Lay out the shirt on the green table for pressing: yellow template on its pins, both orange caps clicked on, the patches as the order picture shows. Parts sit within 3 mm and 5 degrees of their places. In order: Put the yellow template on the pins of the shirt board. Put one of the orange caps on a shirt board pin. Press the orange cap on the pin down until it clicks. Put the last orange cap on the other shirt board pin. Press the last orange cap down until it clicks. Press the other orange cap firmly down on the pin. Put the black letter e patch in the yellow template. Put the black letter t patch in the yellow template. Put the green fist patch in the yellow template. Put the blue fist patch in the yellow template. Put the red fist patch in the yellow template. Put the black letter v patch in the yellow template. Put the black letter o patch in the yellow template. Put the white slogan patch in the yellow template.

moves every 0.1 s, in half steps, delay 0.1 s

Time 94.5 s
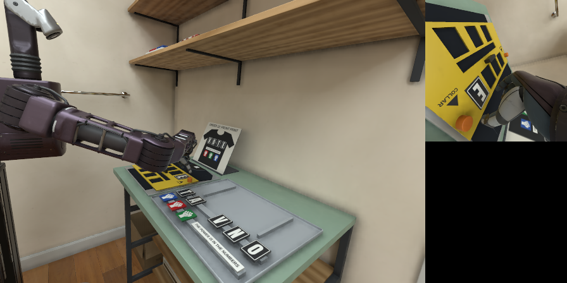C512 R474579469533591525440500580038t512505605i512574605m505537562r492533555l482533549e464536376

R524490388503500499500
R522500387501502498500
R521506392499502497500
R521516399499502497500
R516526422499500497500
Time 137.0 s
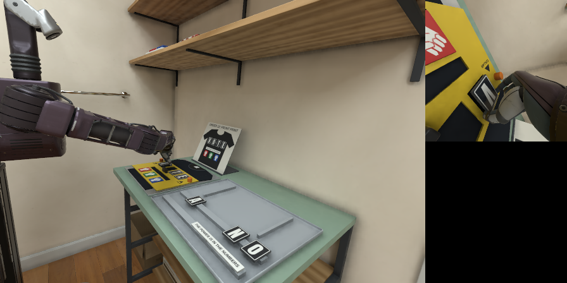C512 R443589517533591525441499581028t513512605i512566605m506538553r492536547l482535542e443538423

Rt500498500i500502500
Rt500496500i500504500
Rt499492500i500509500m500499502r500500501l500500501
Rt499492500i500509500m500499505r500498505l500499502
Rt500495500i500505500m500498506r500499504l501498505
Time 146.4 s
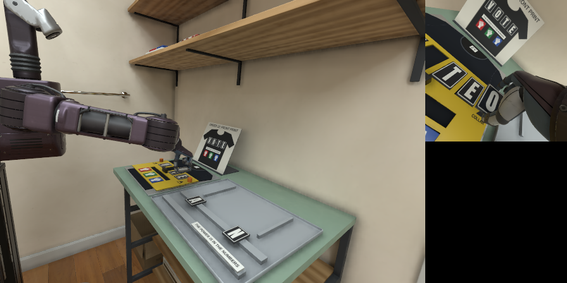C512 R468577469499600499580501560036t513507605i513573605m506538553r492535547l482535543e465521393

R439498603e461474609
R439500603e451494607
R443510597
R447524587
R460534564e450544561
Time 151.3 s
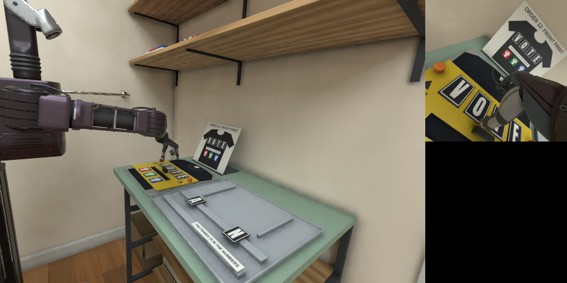C512 R450578500501600500579499562051t513497604i514583605m505536574r492534555l482533550e450523420

Rt500492499i506507499m500542537
Rt500494499m501549524
Rm501533507
Rm501518501
Rm500507500
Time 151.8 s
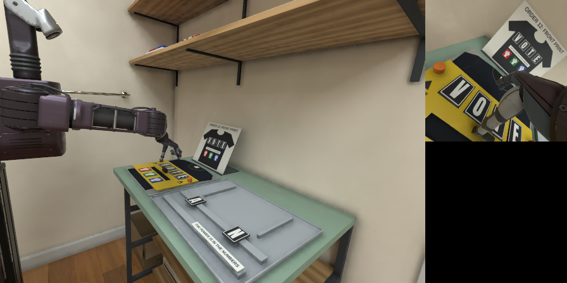C512 R450578500501600500579499562081t513490603i520589604m505586605r492534555l482533550e450523420

R499498497t500505501i500495501m500492500
R506498480503500499500t500511501i500488501m500489500e515488484
R515498455505500496500t500515501i500487501m500489500e533480457
R527500427512502493500t500513500i500489500m500488500e548482431
R535500408517502489500t500511500i500490500m500488500e555494407
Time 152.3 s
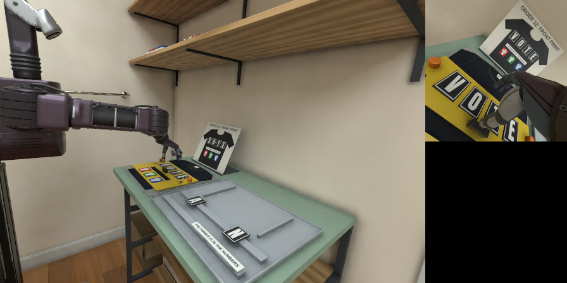C512 R453577493503600505579495561059t513504605i519575606m505576606r492534555l482533550e456520413

R540500397518502488500t500513500i500490500m500488500e551514390
R540498392517500485500t500513500i500490500m500489500e542520382
R541500391518502483500t500506500m500495500e533516378
R539502391515502481500t500503500i500494500m500495500e521510385
R539502394512502482500i500498500m500499500e511510385
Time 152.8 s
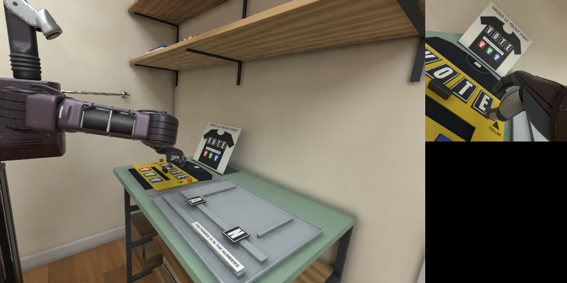C512 R465578466517596520577474558033t513517605i519562606m505562606r492534555l482533550e466523383

R539500394508502481500t500505499i500496499m500496499r500500499l500500499e503506387
R539500394505502482500t500502499m500498499r500499500l499500500e496500387
R541500395502502482500t500506499i500496499m500496499r500500499l500500499e488496389
R541500395498500484500t500499500i501500500m500501500r500500501l500500501e479492390
R541500395493500488500e473486393
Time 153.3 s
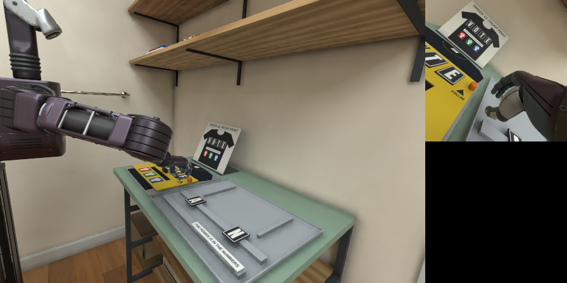C512 R476577439531592525573460556024t513521604i520558605m505558605r492534555l482533549e465523354

R542500396491500492500e466480399
R542500396489502495500e460480401
R542500396487502498500e455476408
R542498396484502502500e452476417
R543498399484502506500e448476420
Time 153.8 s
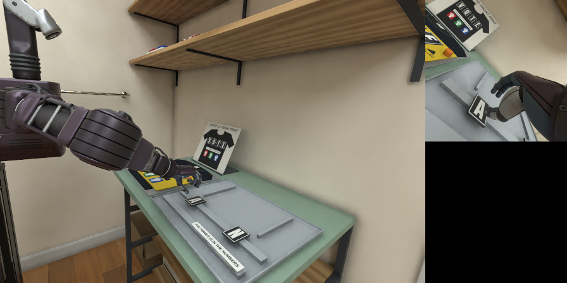C512 R488578412535592515572463559028t513519604i520559605m505560605r492534556l482533550e455518329

R544498397485504512500e447480429
R547498397486504514500
R547498397486504517500
R546498398488504521500
R547498397492502523500
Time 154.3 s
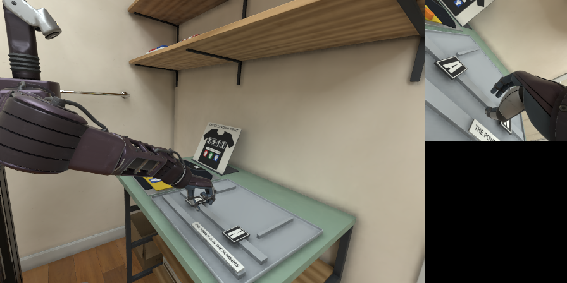C512 R501578382520598502578483560028t513519604i520559605m505560605r492534556l482533550e443514314

R547500397493502524500
R546502398496502524500
R540510407498502521500
R535520418501500517500
R523532448499500512500
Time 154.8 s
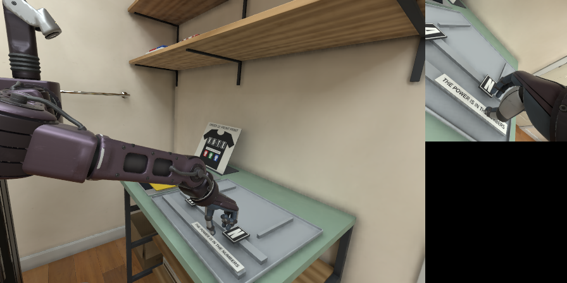C512 R511580360503600500581497559028t513519604i520559605m505560605r492534556l482533550e439514311

R511536476500500507500
R501524496
hold
hold
hold
R498500503
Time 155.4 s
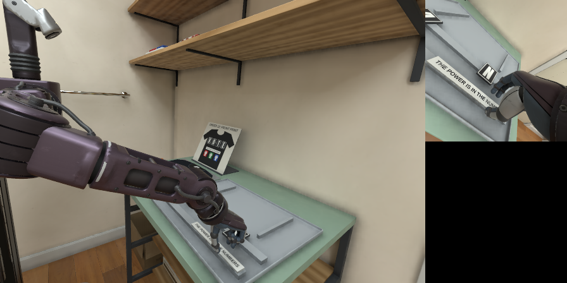C512 R513585356500600500581500559028t513519604i520559605m505560605r492534556l482533550e441515313

R498506503
R498518506
R499522504
R498520503
R497512501
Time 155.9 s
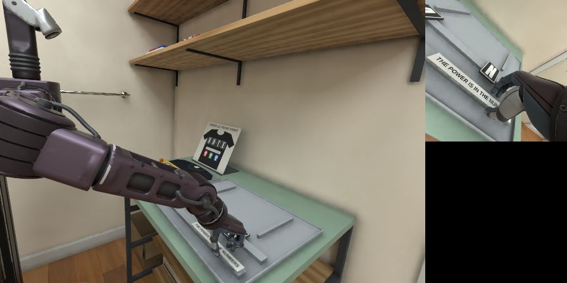C512 R513589357500600500581500559028t513519604i520559605m505560605r492534556l482533550e442515314

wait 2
R498498503
hold
Rt500505500i500495500m500495500
R499498502498498499500t500502500i500498500m500499500
Rt500505500i499498500m500498500r500500499l500500499
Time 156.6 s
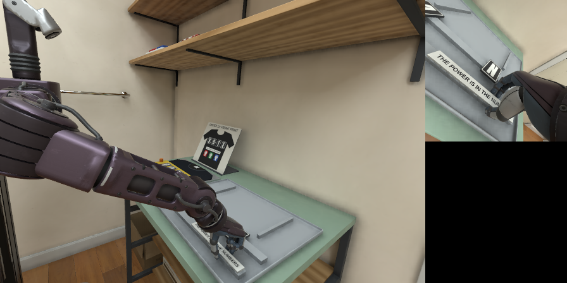C512 R513589357500600500580500560022t513522604i520556605m505557605r492534556l482533550e442515314

R499498502500500500500i499496500m500496500r499500500
hold
Rt500498500i500501500
Rt500502500i500499500m500501500
Rt500507498i500498499m500499499r501500499
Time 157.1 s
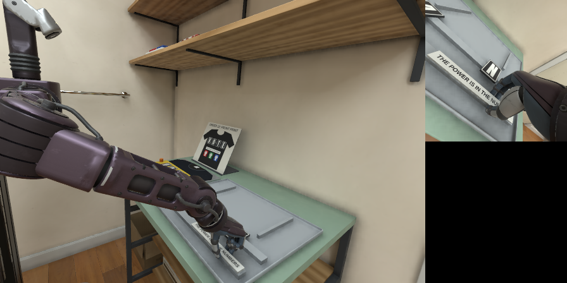C512 R513589357500600500580500560021t513522604i520555605m505555605r491534556l482533550e442515314

Rt501512497i499494498m500497498r501500497l501500498
Rt501512497m500495498
R498496503t501510498i499494499
R498480503r500500498l501500498
R496462507r500500498
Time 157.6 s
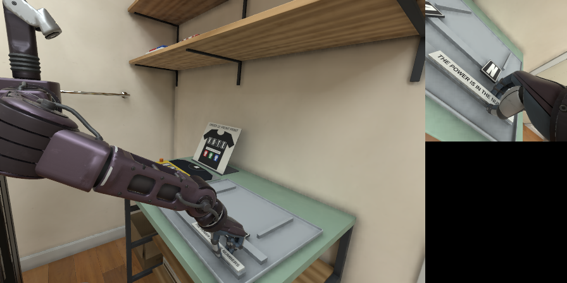C512 R513587357500600500580500560017t513525604i519554605m505554604r492534552l483533547e442515314

R482448527r500500498l500500498
R469444554
R457460579r500500498l500500498
R449478598
R446492603
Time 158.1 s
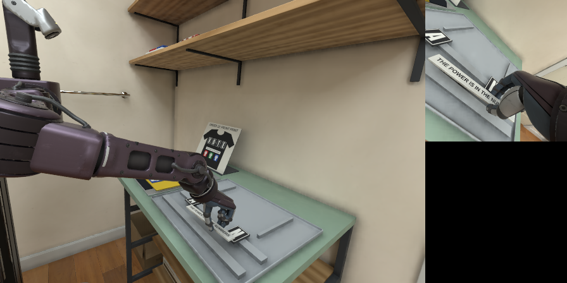C512 R503577374501600500580500560017t513525604i519554605m505554604r492534549l482533544e440514313

R443498604r500501498l500501499
R443500604
R445500605e547492545
R446500603e553490554
R445498605r499501499l500501499
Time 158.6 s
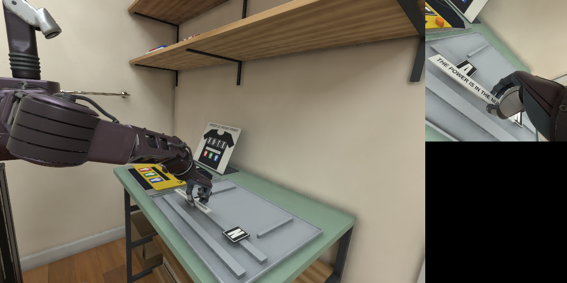C512 R490577398500600500580500560017t513525604i519554605m505554604r492534548l482534544e451513323

R443500604
R443500604
R443500604502498501500
R443500604e545502599
R444500602e538502609
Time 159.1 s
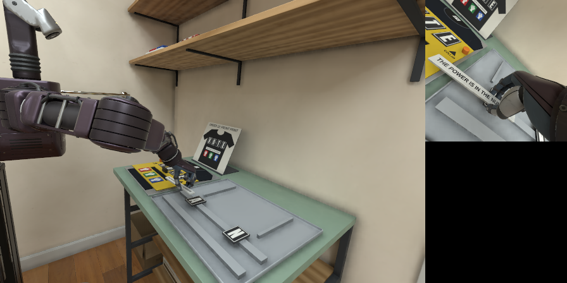C512 R476578424500600500580500560017t513525604i519554605m505554604r491535547l482535543e463514345

R443498604e532500615
R443498604
R443498604e514496624
R443500604
R441498603
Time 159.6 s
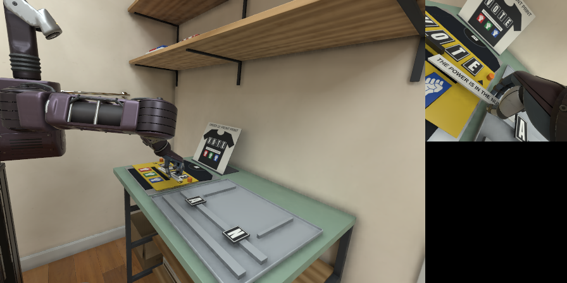C512 R460578453500600500580500560017t513525604i519554605m505554604r491535547l482535543e468513376

R441500603
R445504601
R449518591
R455530578
R471540551
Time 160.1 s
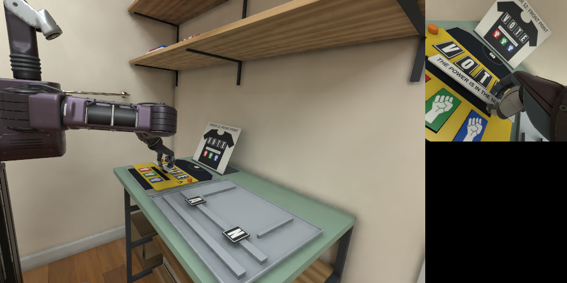C512 R448581474500600500580500560017t513525604i519554605m505554604r491535547l482535543e461520402

R487540520e477446557
R497526501
hold
R497502498
R498500499498500499500
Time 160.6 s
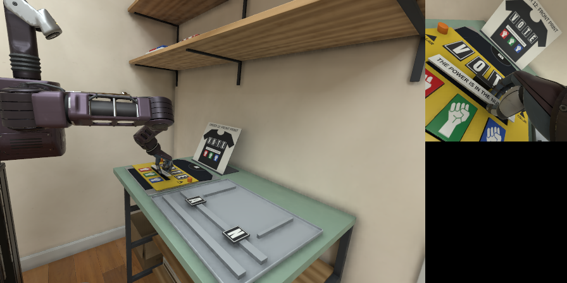C512 R447587476500600500580500560017t513525604i519554605m505554604r491535547l482535543e458513409

hold
hold
R497500498507500504500
R498502496512500508500
R499504494510500507500
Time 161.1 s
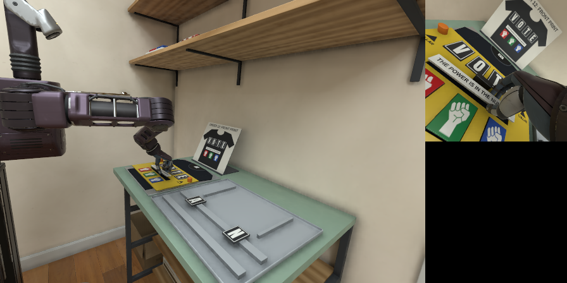C512 R446587476497600503580500560017t513525604i519554605m505554604r491535547l482535543e459514407

R499504497
R497506501
R496506502
R497504501
hold
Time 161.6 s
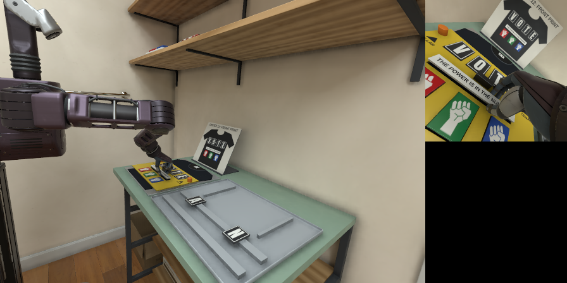C512 R446588476496600505580500560017t513525604i519554605m505554604r491535547l482535543e460516406

hold
hold
Rt500505499i500497499m500498500
Rt499500500i500499500m500499500
Rt500498500i500502500m500502500
Rt500496500i500505500m500504500
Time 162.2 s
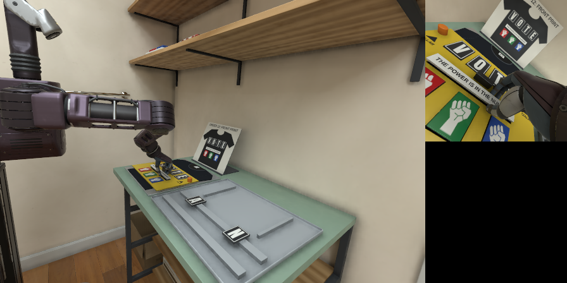C512 R446589476496600505580500560019t512523604i520555606m505555605r491535547l482535543e460516406

Rt501494500i500508500m500507500r500500501l500500501
Ri500506500r500498503l501498502
Rt500496500i500503500m500503500r500499505l500498504
Rl500499503
R497498501r500500502l500500502
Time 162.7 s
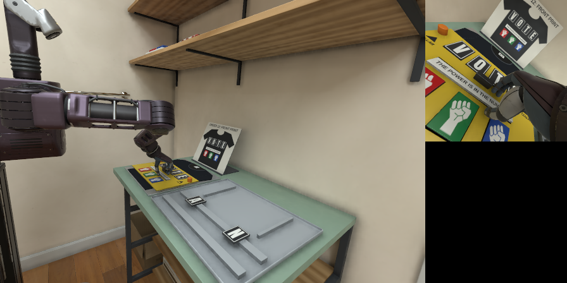C512 R446589476496600505580500560032t513517604i520562605m505562605r491534551l482533546e460516406

R497496501r500500502l500501503
R497488501
R497476501r500500502l500500501
R499460497r500500502l501500501
R500442493498500499500
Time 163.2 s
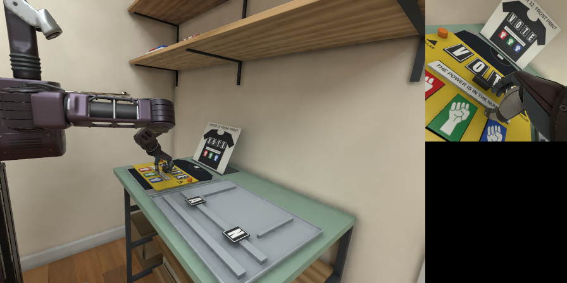C512 R446584476496600505580500560032t513517604i520562605m505562605r492534554l482534549e460513405

R499428483497500498500e505436482
R499416473495500497500r500500501l500499501e499406480
R502414465495500497500e496406473
R501416462495500497500e496418466
R500428464494500498500e490422467
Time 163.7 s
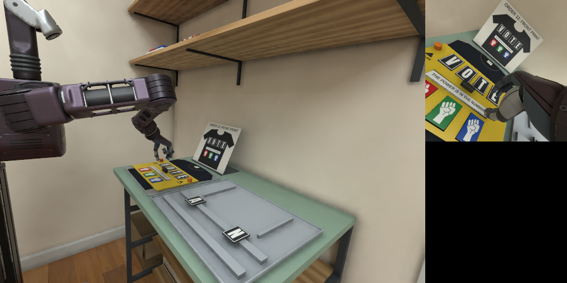C512 R447564469499600502580500560032t513517604i520562605m505562605r492534555l482533550e460493399

R501442469e487434472
R501462481497500498500e492458480
R498482492
R498496499
hold
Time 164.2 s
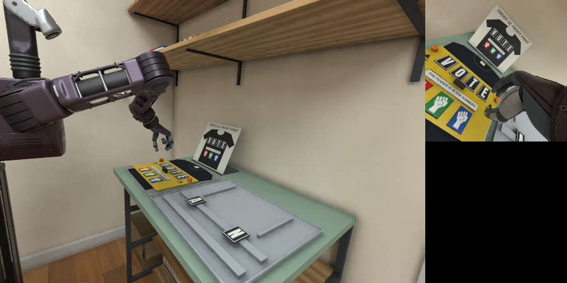C512 R448556464500600500580500560032t513517604i520562605m505562605r492534555l482533550e459484395

hold
hold
hold
R496500502
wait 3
R487514520505496496500
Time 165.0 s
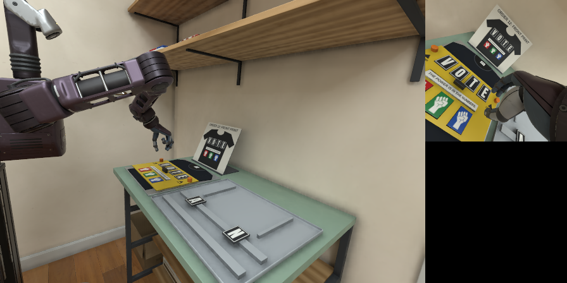C512 R448556464500600500580500560032t513517604i520562605m505562605r492534555l482533550e459484395

R476528539510490492500
R466546559516484487500
R460556572521482483500e488556569
R455564578525480483500e483570573
R454566580525480483500e477574571
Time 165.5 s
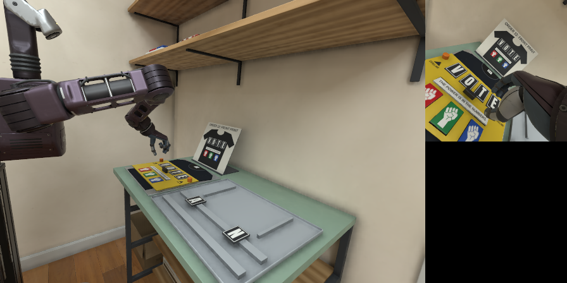C512 R441566477509599513572485568032t513517604i520562605m505562605r492534555l482533550e456496409

R460568572526482486500e478582558
R465568561525482488500
R477560538518486491500
R488548518512492493500e500572500
R497528505507496497500
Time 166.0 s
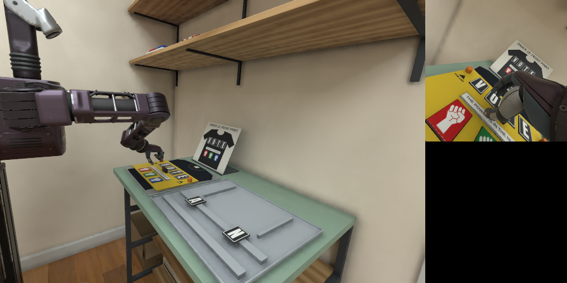C512 R433582493515593533559465573032t513517604i520562605m505562605r492534555l482533550e452515419

hold
R500500500501500498500
hold
hold
R498506499
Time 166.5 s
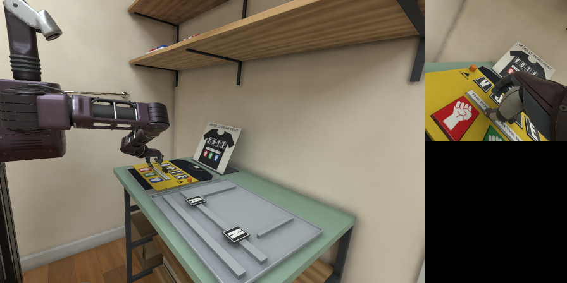C512 R433584493516592535558463573032t513517604i520562605m505562605r492534555l482533550e452518418

R499514497501502498500e503524492
R501516498e501534491
R500512500e502530489
R501506503
R502502504
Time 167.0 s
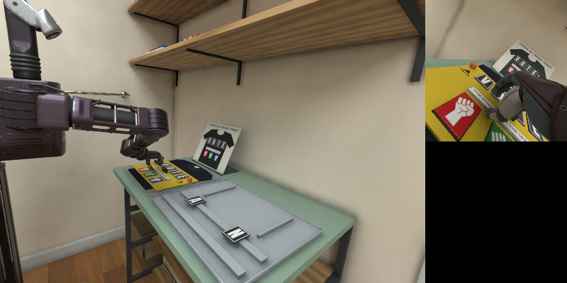C512 R433587493517592535558462572032t513517604i520562605m505562605r492534555l482533550e453524416

R504502505
R505502503
R503502502
R502502504
R501502503
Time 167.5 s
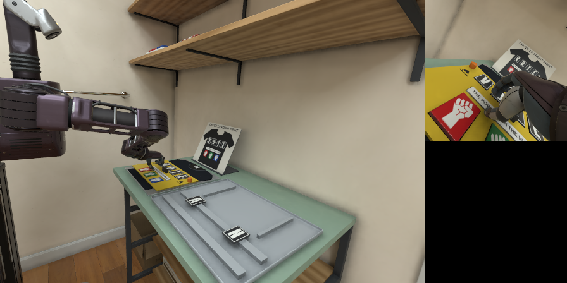C512 R434587493517592535558462572032t513517604i520562605m505562605r492534555l482533550e453524416

hold
hold
R497494501t499486500i500512500m500512500
R497486501t499471499i500523500m500524501
R498472499500502500500t499466495i500523499m500526500
R499460494499506502500t500470492e506466499
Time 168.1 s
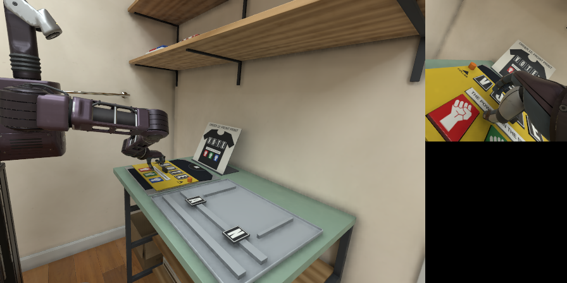C512 R434585494517592535558462572065t512500605i520578606m505578606r492534555l482533550e453522416

R508444481497514505500t500490497i500507498
R513430466493522507500t500503502i500504499
R522422449492528509500t500508504
R525420440493530510500t500507503e508394477
R530420433493530510500e497364476
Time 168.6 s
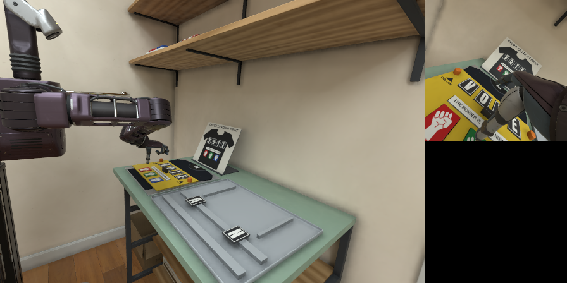C512 R438569485516595528572469563081t512487602i520589604m505589605r492534555l482533550e457507411

R529420431492532512500e487358470
R528424432494532513500e478370461
R529426435495530511500e471376454
R525438444496526509500e471402457
R517452456497520508500e482436459
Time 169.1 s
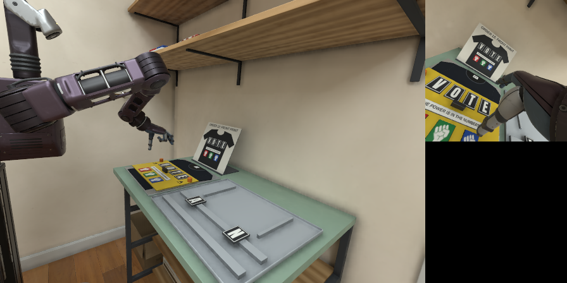C512 R446550468513597520588479543081t512490603i520589604m505589605r492534555l482533550e452475401

R508474477497512505500
R503490492
hold
hold
hold
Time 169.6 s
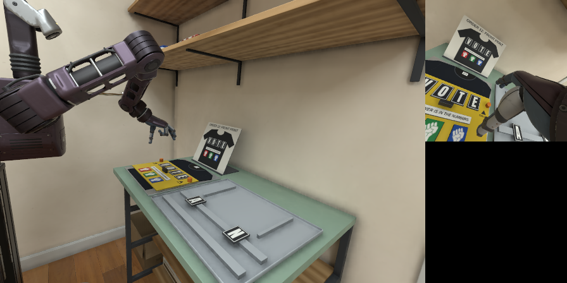C512 R448546464511598518592483536081t512490603i520589604m505589605r492534555l482533550e451471398

hold
hold
hold
hold
hold
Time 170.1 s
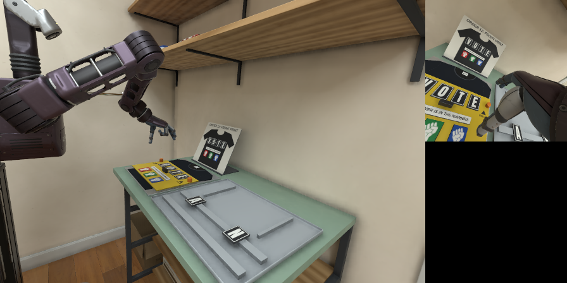C512 R448546464512598518592483536081t512490603i520589604m505589605r492534555l482533550e451472398

hold
hold
hold
hold
hold
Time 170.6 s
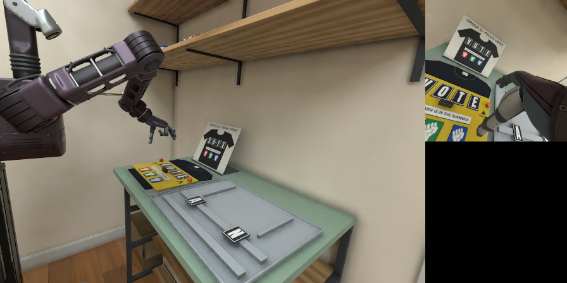C512 R448546464512598518591483536081t512490603i520589604m505589605r492534555l482533550e451472398

done
